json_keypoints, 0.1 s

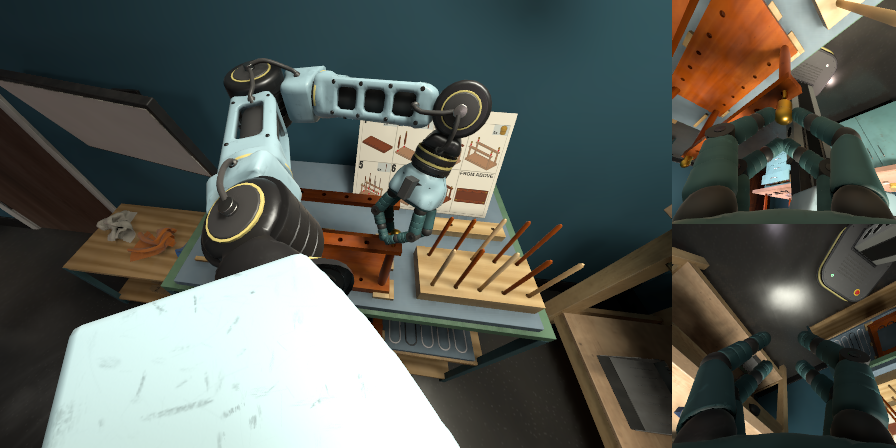R 431 -371 1086, 0 0 -100, -50 87 0, 27, tips 19 -21 131, 19 22 131, -19 21 131, -19 -21 131. L 277 280 1040, -35 -12 -93, 34 -94 -1, 14, tips 19 15 130, 19 -15 130, -19 -6 127, -19 4 127. Base. Head 68 51. Camera 81 70 1404, 23 58 -78, 93 -38 0
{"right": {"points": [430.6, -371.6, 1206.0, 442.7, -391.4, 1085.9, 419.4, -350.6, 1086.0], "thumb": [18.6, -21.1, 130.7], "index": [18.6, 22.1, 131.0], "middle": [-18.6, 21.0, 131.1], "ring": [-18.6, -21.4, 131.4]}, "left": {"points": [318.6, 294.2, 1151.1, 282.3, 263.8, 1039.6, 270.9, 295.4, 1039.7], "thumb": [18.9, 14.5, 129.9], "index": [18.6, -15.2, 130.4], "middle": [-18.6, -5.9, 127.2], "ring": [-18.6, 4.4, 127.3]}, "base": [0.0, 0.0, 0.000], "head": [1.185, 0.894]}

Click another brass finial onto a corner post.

{"right": {"points": [430.8, -371.7, 1205.9, 442.7, -391.4, 1085.9, 419.6, -350.8, 1086.0], "thumb": [18.6, -21.9, 130.7], "index": [18.6, 21.7, 130.9], "middle": [-18.6, 21.3, 131.2], "ring": [-18.6, -21.3, 131.4]}, "left": {"points": [320.0, 295.1, 1144.7, 281.5, 271.0, 1033.2, 274.7, 289.8, 1033.3], "thumb": [18.8, -4.6, 121.4], "index": [18.6, 16.8, 112.4], "middle": [-18.6, 13.7, 115.0], "ring": [-18.6, -15.5, 115.2]}}
